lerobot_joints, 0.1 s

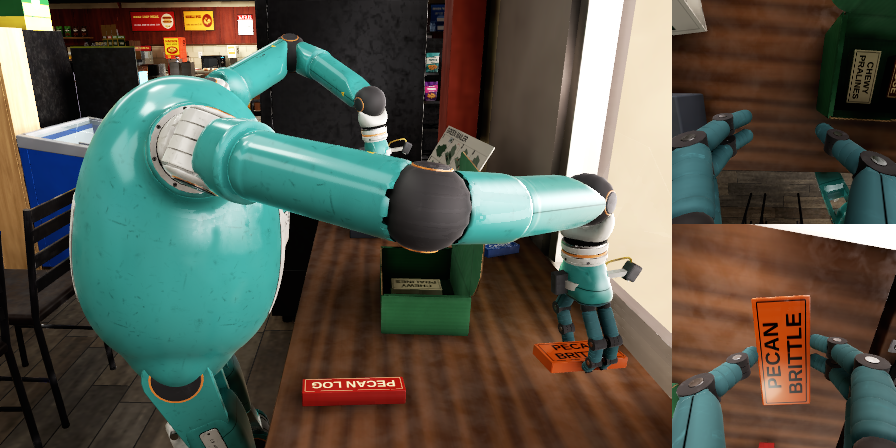R joints 69 67 -65 79 -97 77 -58, 539 -383 93, 11 -3 -99, -8 -100 2, 51, tips 0 -35 146, 12 33 147, -12 33 146. L joints 108 72 -103 120 -86 62 -39, 418 205 173, 15 -4 -99, -29 -96 0, 67, tips 0 43 146, 12 -41 147, -12 -41 147. Torso joints 487. Base. Camera 27 -973 527, 21 92 -32, 97 -23 -1
{"right_j1.pos": 68.8, "right_j2.pos": 67.4, "right_j3.pos": -64.7, "right_j4.pos": 79.5, "right_j5.pos": -96.8, "right_j6.pos": 77.5, "right_j7.pos": -58.2, "right_grip.pos": 40, "right_thumb_x.pos": 0.0, "right_thumb_y.pos": -34.7, "right_thumb_z.pos": 145.7, "right_index_x.pos": 11.5, "right_index_y.pos": 33.4, "right_index_z.pos": 146.6, "right_middle_x.pos": -11.5, "right_middle_y.pos": 33.4, "right_middle_z.pos": 146.5, "left_j1.pos": 108.5, "left_j2.pos": 72.1, "left_j3.pos": -103.3, "left_j4.pos": 120.3, "left_j5.pos": -85.8, "left_j6.pos": 62.4, "left_j7.pos": -39.4, "left_grip.pos": 53, "left_thumb_x.pos": 0.0, "left_thumb_y.pos": 42.5, "left_thumb_z.pos": 145.5, "left_index_x.pos": 11.5, "left_index_y.pos": -41.5, "left_index_z.pos": 146.7, "left_middle_x.pos": -11.5, "left_middle_y.pos": -41.5, "left_middle_z.pos": 146.7, "t1.pos": 487.0, "forward.pos": 0.0, "left.pos": 0.0, "turn_left.pos": 0.0}

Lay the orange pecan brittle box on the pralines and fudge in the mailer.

{"right_j1.pos": 69.5, "right_j2.pos": 73.0, "right_j3.pos": -63.4, "right_j4.pos": 90.2, "right_j5.pos": -93.6, "right_j6.pos": 81.7, "right_j7.pos": -62.3, "right_grip.pos": 29, "right_thumb_x.pos": 0.0, "right_thumb_y.pos": -25.4, "right_thumb_z.pos": 144.3, "right_index_x.pos": 11.5, "right_index_y.pos": 25.9, "right_index_z.pos": 145.6, "right_middle_x.pos": -11.5, "right_middle_y.pos": 25.9, "right_middle_z.pos": 145.4, "left_j1.pos": 108.5, "left_j2.pos": 72.1, "left_j3.pos": -103.3, "left_j4.pos": 120.3, "left_j5.pos": -85.8, "left_j6.pos": 62.4, "left_j7.pos": -39.4, "left_grip.pos": 53, "left_thumb_x.pos": 0.0, "left_thumb_y.pos": 42.8, "left_thumb_z.pos": 145.5, "left_index_x.pos": 11.5, "left_index_y.pos": -42.1, "left_index_z.pos": 146.6, "left_middle_x.pos": -11.5, "left_middle_y.pos": -42.1, "left_middle_z.pos": 146.7, "t1.pos": 487.0, "forward.pos": 0.0, "left.pos": -0.1, "turn_left.pos": 0.0}
